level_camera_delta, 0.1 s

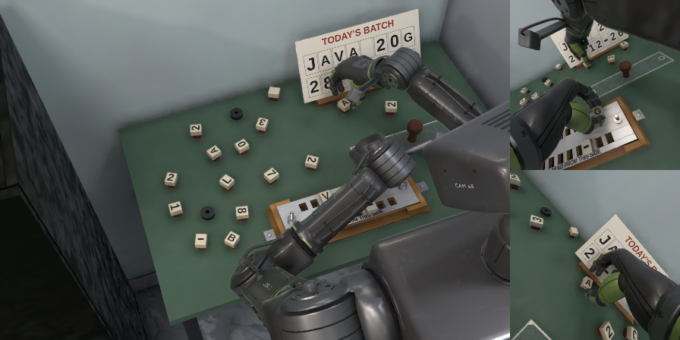R 152 1074 967, -7 99 11, -59 -13 79, 35, tips 15 22 124, 24 72 125, 6 72 125, -10 40 66, -21 39 59. L 209 1062 753, 23 97 8, 32 0 -95, 20, tips 15 -28 124, 24 -63 125, 7 -64 125, -10 -43 56, -22 -42 51. Base. Camera 1130, -4 81 58, 100 5 0

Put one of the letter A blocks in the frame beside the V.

R500501500500500500501t500500500m500500500r500500500l500500499 L500500500501502499486t501489497i499506499m500506498r500500500l500500500 B500500500
